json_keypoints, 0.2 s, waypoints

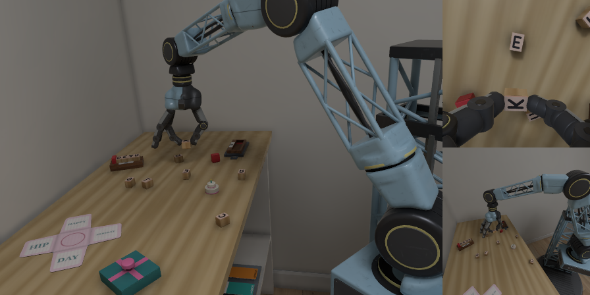R 157 -707 109, 5 -4 -100, 80 -60 6, 23, tips 0 -25 175, 30 95 176, 0 21 177, -30 95 176. Base. Camera 706 290 496, -53 -77 -35, -80 59 -9
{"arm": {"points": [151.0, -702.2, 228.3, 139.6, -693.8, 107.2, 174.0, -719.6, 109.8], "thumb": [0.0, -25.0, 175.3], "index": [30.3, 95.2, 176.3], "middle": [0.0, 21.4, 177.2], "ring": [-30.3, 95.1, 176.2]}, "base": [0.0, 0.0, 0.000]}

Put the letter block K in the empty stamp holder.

{"arm": {"points": [82.1, -696.2, 227.2, 75.7, -691.3, 106.6, 96.6, -710.1, 108.0], "thumb": [0.0, -18.2, 173.2], "index": [30.3, 95.0, 176.4], "middle": [0.0, 9.7, 173.1], "ring": [-30.3, 95.2, 176.0]}}
